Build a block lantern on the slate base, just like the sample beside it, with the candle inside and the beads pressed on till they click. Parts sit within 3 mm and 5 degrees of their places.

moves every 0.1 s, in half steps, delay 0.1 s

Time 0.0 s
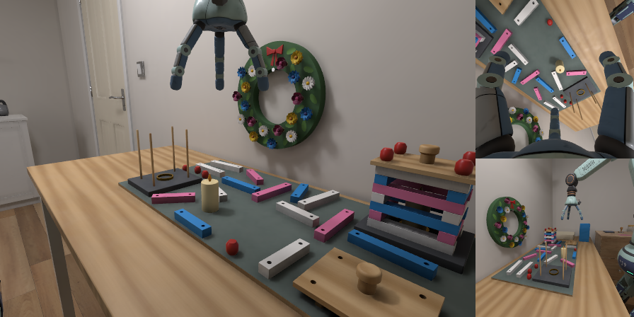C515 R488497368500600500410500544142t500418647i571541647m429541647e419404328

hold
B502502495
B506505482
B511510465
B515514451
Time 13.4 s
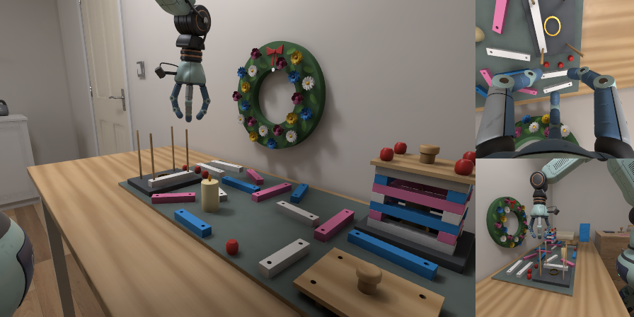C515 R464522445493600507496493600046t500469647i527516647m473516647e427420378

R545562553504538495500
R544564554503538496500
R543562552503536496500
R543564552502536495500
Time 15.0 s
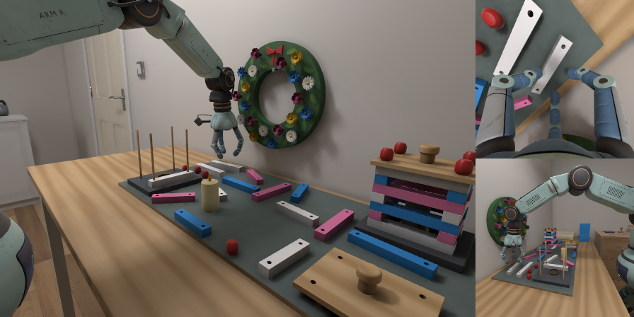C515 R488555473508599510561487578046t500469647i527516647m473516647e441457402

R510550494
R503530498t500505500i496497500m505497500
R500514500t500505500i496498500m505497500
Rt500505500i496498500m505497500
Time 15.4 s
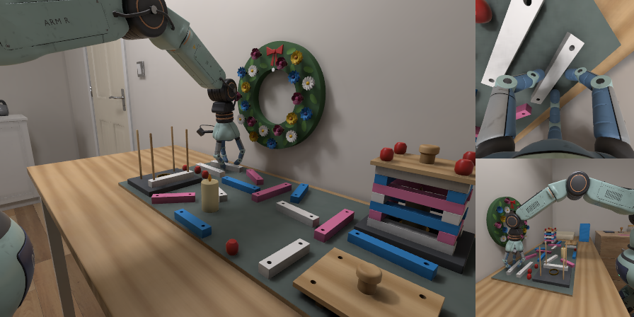C515 R490564472507599510561488578036t500474647i523513647m478513647e443462403

Rt500505500i496498500m505497500
Rt500500499i496497500m505496500
Rt500499500i495497500m501499500
Rm500499499
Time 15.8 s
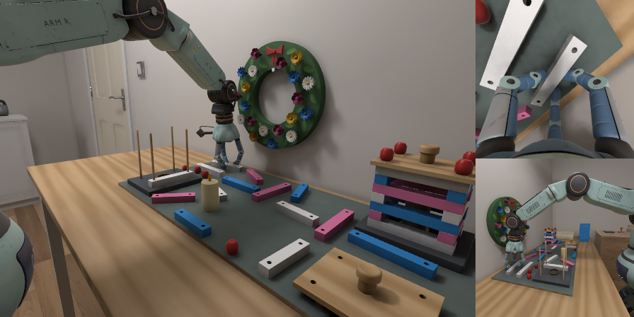C515 R490564472507599510561488578029t500476647i519512647m483511648e443462403

Ri495496500
Ri495496499
R499496498498498501500i494496500
R499472498498494501500t500504499i496497498m504497499
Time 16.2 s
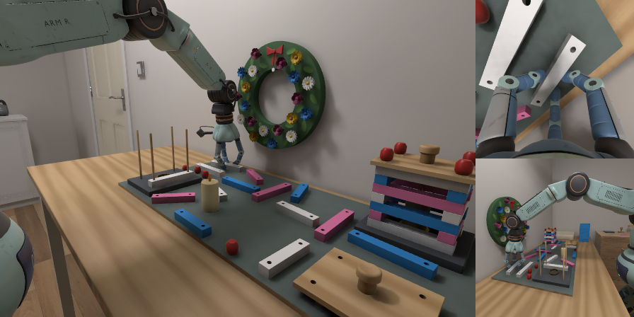C515 R490564472507599510561488578027t500475647i515510648m482511647e443462403

R500444500500488500500t500509497i494495496m508495497
R500424500500476500500t500510496m508495496
R500414500500466500500t500510496i495494496m506495497
R496412497500462500500t500509497i496493497m502495498
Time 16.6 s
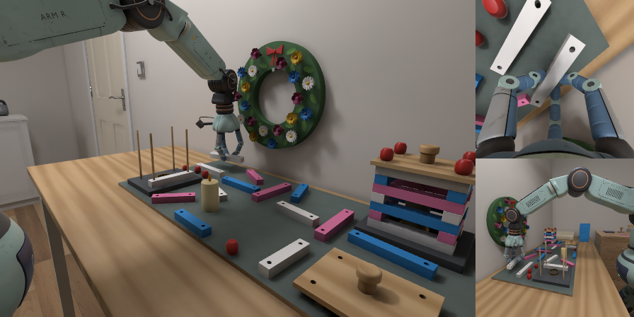C515 R490551472506599510550488586020t500476647i511509646m488510645e441453400

R490414494500462500500i497493497
R481416490500462500500i498492498m501494499
R471418484498462501500
R459428479498462501500
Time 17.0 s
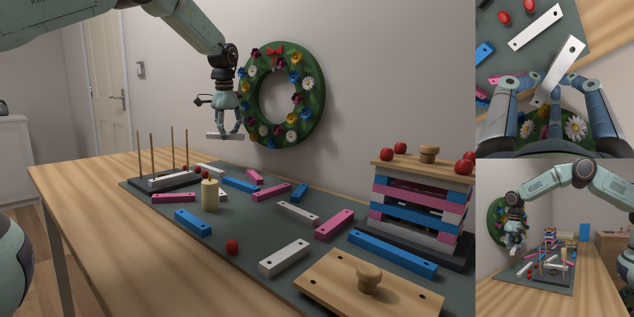C515 R487533471503599512523488597020t500475647i511509646m487509645e438442394

R447438475498462501500i494495497m505496498
R437452469498462501500
R431464463499462503500
R427478463499462503500
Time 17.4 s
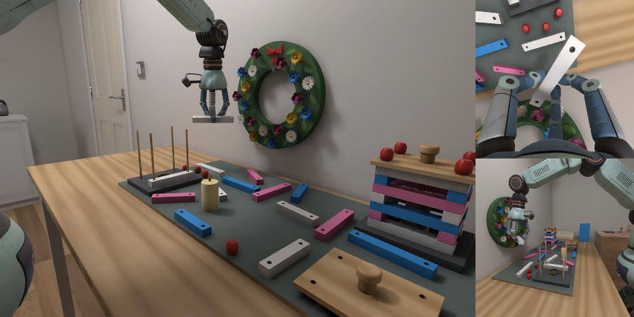C515 R474520465499599512494488599018t500475647i509509645m489509645e430428387

R426490461498464501500i497493497m502495498
R423500460500464500500
R421504461500462500500
R421506461498462501500
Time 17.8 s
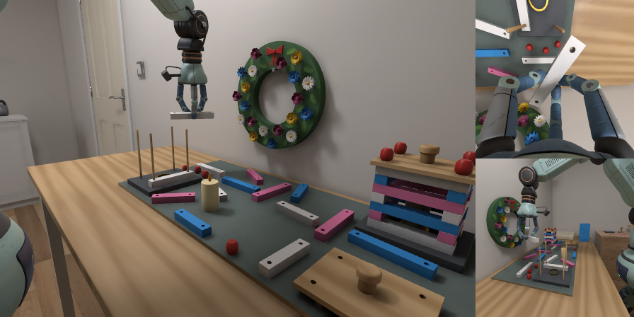C515 R458519456496599511467488594017t500475647i509509645m490509645e422418379

R421506461498462501500i499493498m501495499
R423506460498462501500
R427506463498464501500
R437506469498470501500
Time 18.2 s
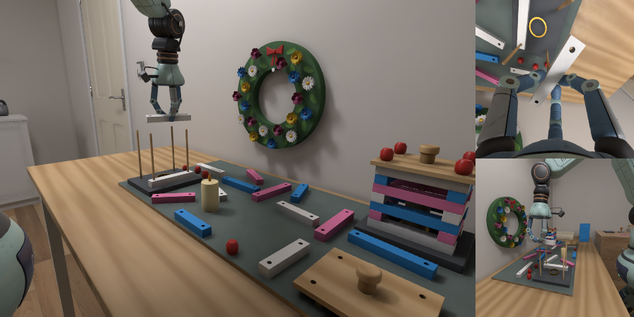C515 R441520447493599509442489580018t500475647i509509645m490509645e416412373

R453504478498478501500
R477502488498488501500i499493498m500494498
hold
hold
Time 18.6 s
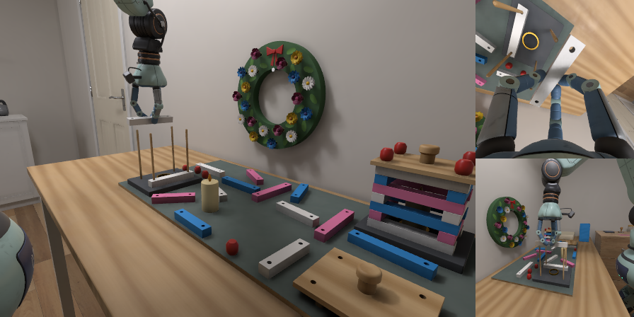C515 R432521443492599507431489572018t500475647i509508645m489508645e414411371

hold
R500500500
hold
hold
R512506493488498491500
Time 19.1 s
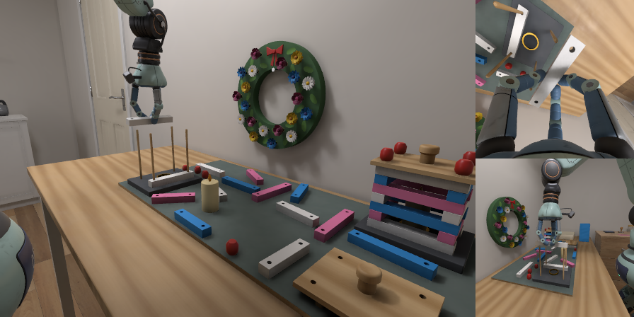C515 R432521443491599507431489572018t500475647i509508645m489508644e414411371

R521512488479496482500i500492498m500495499
R515520494483496486500
R506526499
R502540499i496495497m503496498
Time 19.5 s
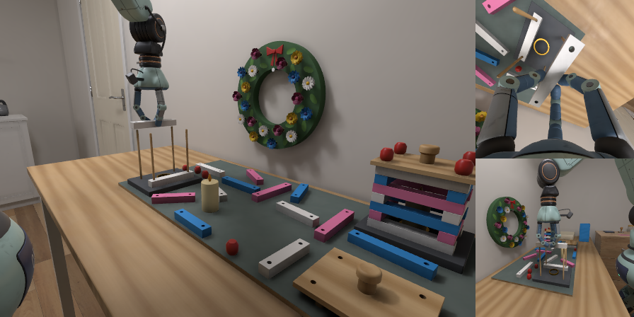C515 R436525442500600496429503571018t500475647i509508645m489508644e414413376

R499556498
R500576500
R500588500
R498592501i498494498
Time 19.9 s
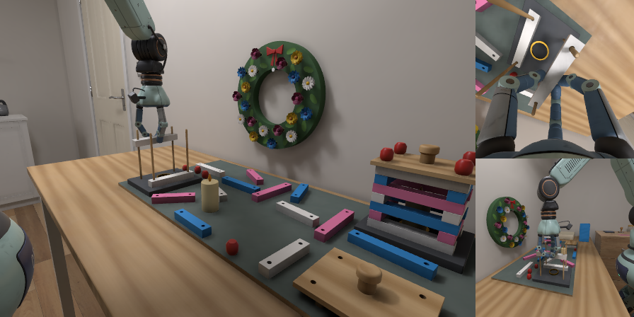C515 R436540441500600496429503571017t500475647i508508644m490508644e417419383

R498590501
R498580501
R500564500t500507498i499496499m501497499
R500538500t500502500i500499500m500499500
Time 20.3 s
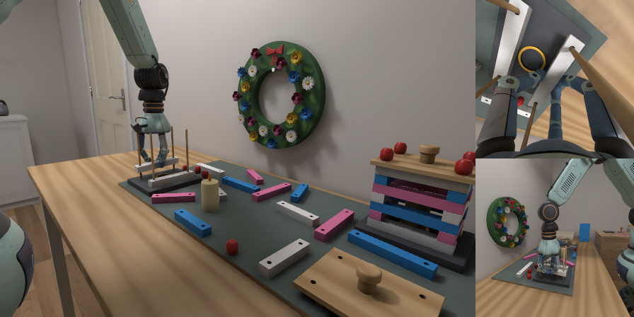C515 R436557441500600496429503571017t500475648i508508644m490508644e420428392

R500516500t500499500i501501500m499501500
Rt500497500i503502500m497502500
Rt500495500i505502500m495502500
R500504500t500489499i517507501m484507501
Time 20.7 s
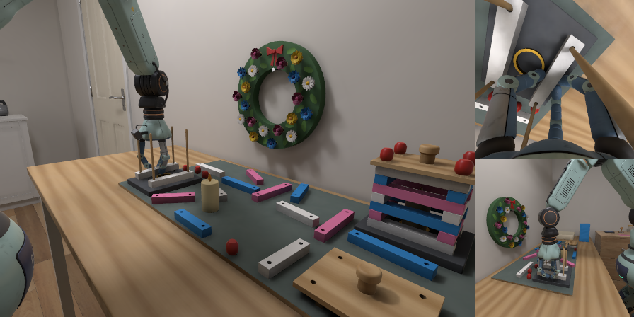C515 R436559441500600496429503571022t500473647i510510645m488510644e420429393

Rt500488499m486506502
Rt500493500i512504502m489504502
Rt500503500
Rt500506500
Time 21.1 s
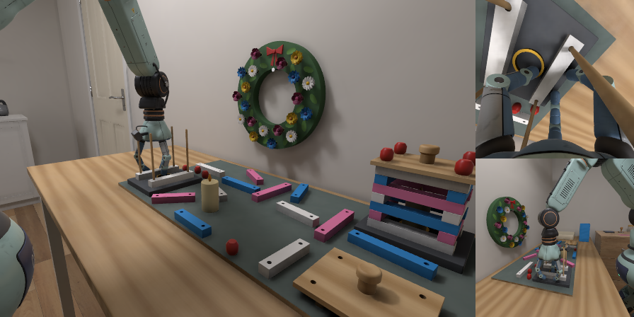C515 R436560441500600496429503571048t500464647i525516647m474515646e420429393

Ri501500500
R500484500
R500458500
R499430498
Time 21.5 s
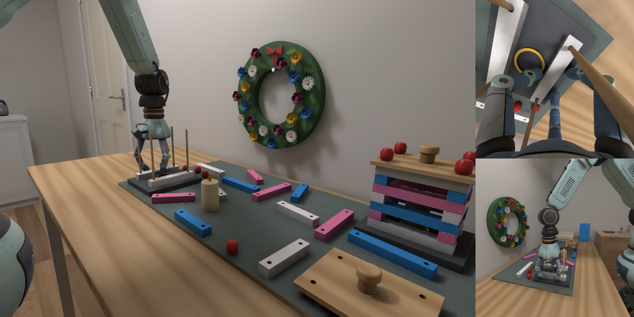C515 R436555441500600496429503571045t500469646i526516647m474515646e420426391

R499410498
R499396498500502500500
R501394497500508500500
R512404480500514500500
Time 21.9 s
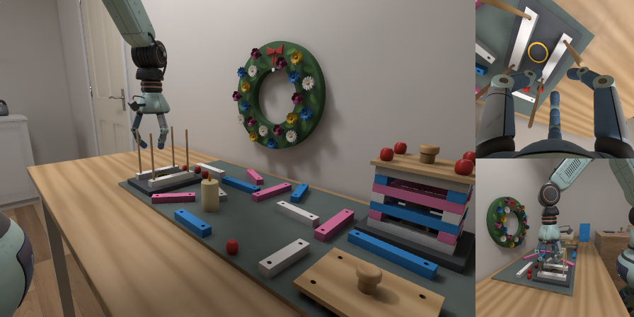C515 R436534441500600497431502572045t500469646i526516647m474515646e415416379

R528422455500520500500
R541446429500526500500i501500500m499500500
R549472415500528500500
R552488409500526500500
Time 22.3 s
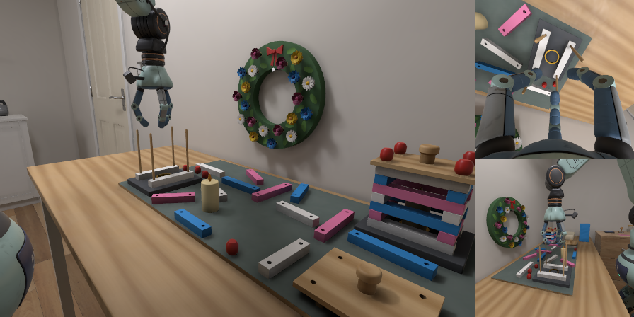C515 R443522427500600498445502584046t500469646i527516647m473515646e414408365

R551498407500526500500
R551516410500526500500
R546540417500526500500
R536566434500528500500
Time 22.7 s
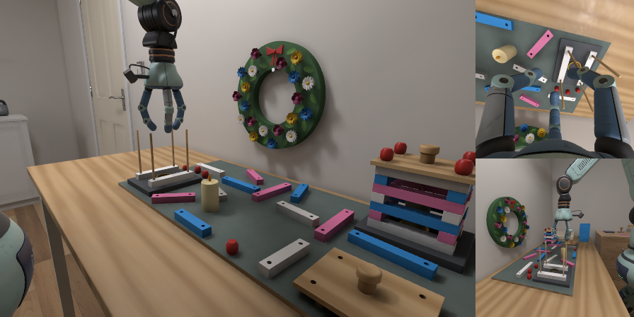C515 R454525408499600499463500593046t500469646i527516647m473515646e415405357

R525586459501526497500
R513596479501526497500
R506600490501526497500
R501588497499520498500
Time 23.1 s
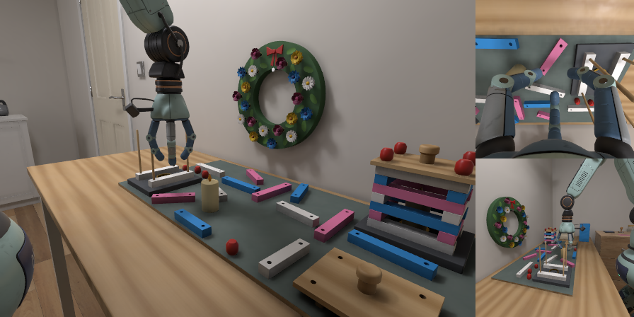C515 R457545401499600500482500598046t500469646i527516647m473515646e425412365

R500564500500510500500
R498538501
R497516499
hold
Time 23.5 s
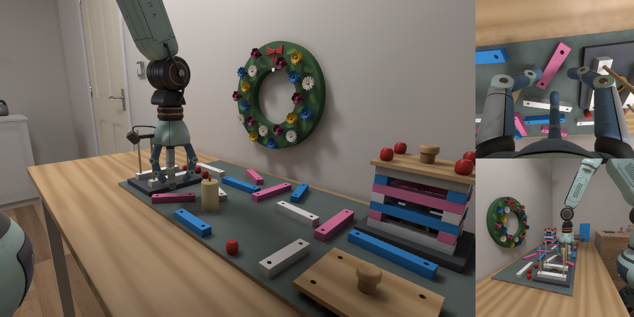C515 R457555401499600500487500599046t500469646i527516647m473515646e430416370

hold
hold
hold
R502528499
R503554498502502499500t500505500i496498500m504498500
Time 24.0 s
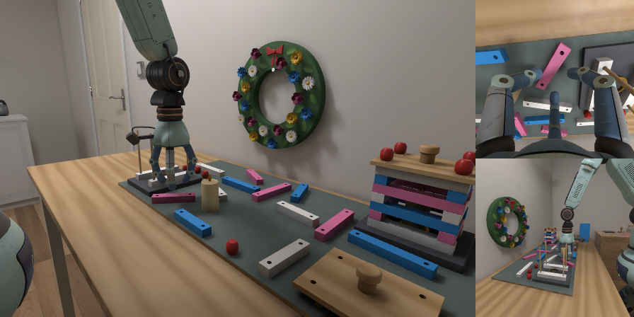C515 R457557401499600500487500599046t500469646i527516647m473515646e431418371

R504550500
R502530499t500505500i496497500m504498500
R499514498t500505500i496497500m504498500
Rt500505500i496497500m504498500
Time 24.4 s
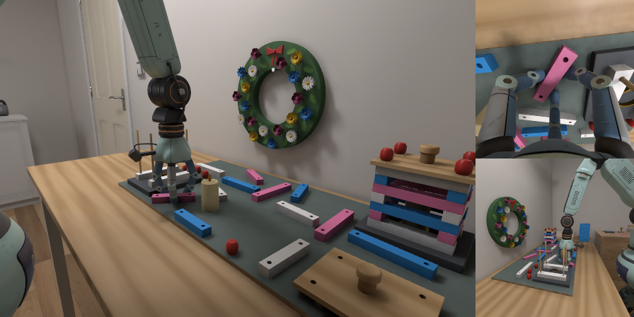C515 R458565401500600500487499599036t500475646i523513647m477513646e435422375

Rt500505500i495498500m504498500
Rt500499500i498499500m504497500
Rt500499500i500500499m504497500
Rm505497500
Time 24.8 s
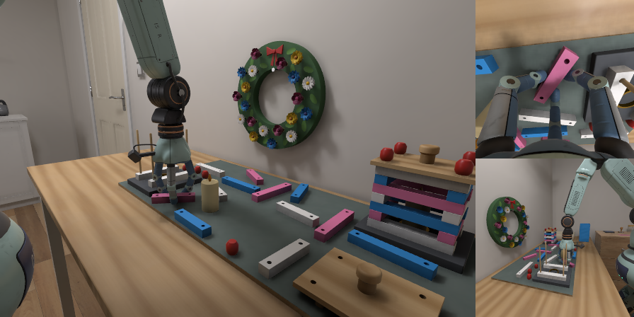C515 R458564401500600501487499599031t500476647i520512647m481511647e435422375

Rt500504499i496497499m502498499
Rt500508497i492495497m505496496
R500496500t500509497i491494497m506496496
R501474502500504500500t500509497m505495497
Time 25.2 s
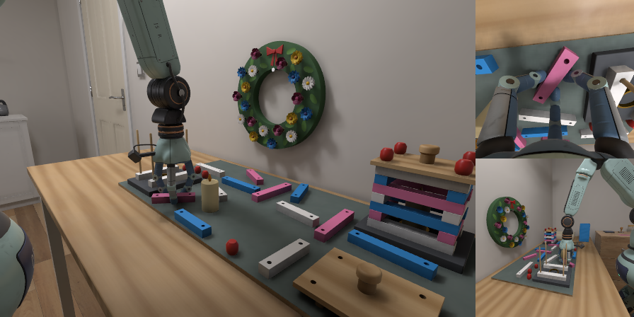C515 R458564401500600500487499599025t500477647i516511645m485511645e435422375

R501444502500510500500i497495498m503495498
R500418500500522500500t500507498i499495499m502494499
R500402500500532500500t500507497i496495498m504495498
R500396509500536500500
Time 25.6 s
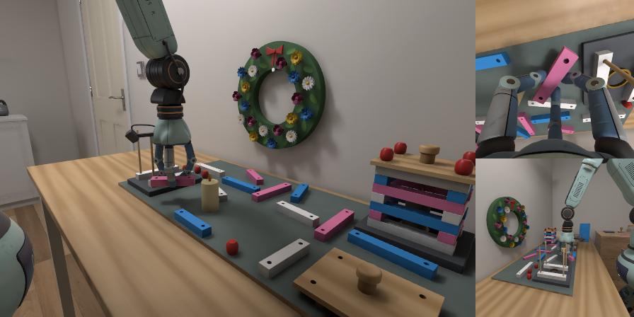C515 R458548401500600501503499600023t500477647i515510645m485510645e426413366

R500396521498536501500
R499402539499536503500
R499412556501536502500
R498434574501536502500
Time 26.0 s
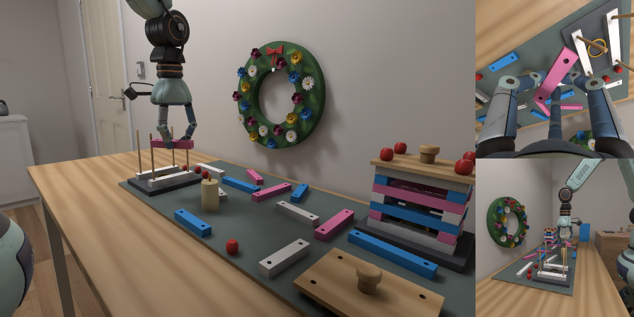C515 R458527409500600501530499595022t500477647i513510645m486510645e417406358

R498452591501538502500
R498472599500536500500
R498486604500536500500
R497500602503536501500
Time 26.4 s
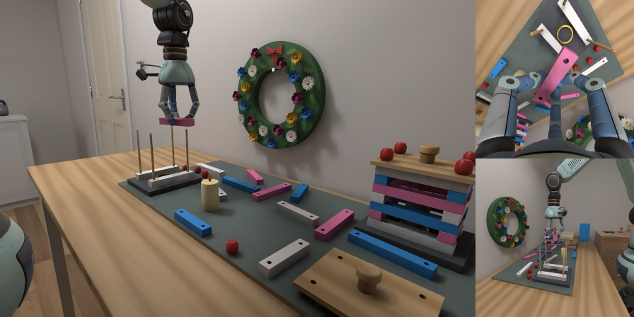C515 R457519430500600500555500583022t500477647i513510645m486510645e419411367

R498508595503532501500
R498510574502526499500
R499508551502518499500
R500504525503508501500
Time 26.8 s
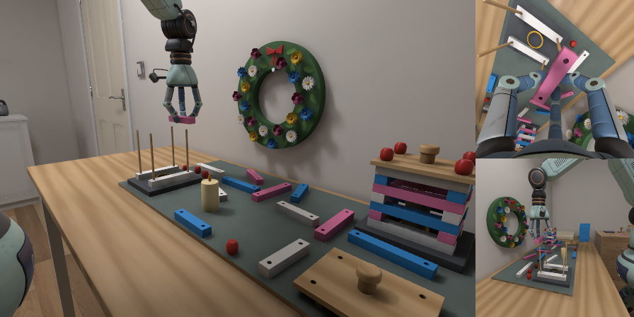C515 R457521447501600500570499571022t500477647i513510645m486510645e422418378

hold
hold
hold
hold
R494508481496502505500
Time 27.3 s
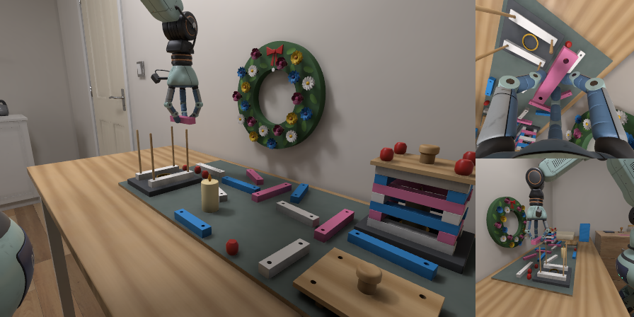C515 R457521447500600501571499570022t500477647i513510645m486510645e422418379

R488516466491502509500
R492522473493500508500
R498528492
R500548500
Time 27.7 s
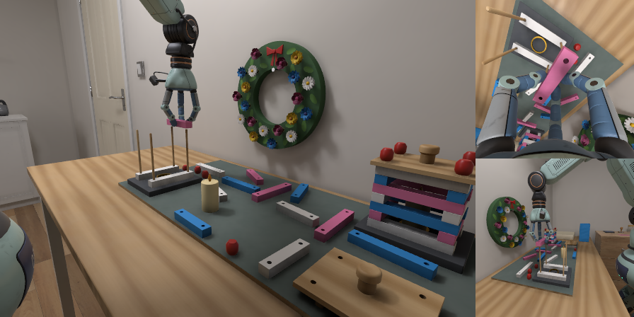C515 R455525442495600497571505570022t500477647i513510645m487510645e423419379

R500564500498500501500
R501572502492500507500
R501572502487500514500
R504572503481500520500
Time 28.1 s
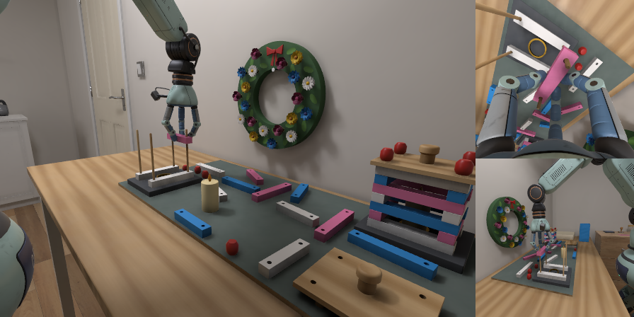C515 R455539442491599493571511569022t500477647i513510645m487510645e428427387

R504566503479500523500
R503566501484500516500
R500560500492500507500i499496499m501496499
R499540498t500504498i503499500m497499500
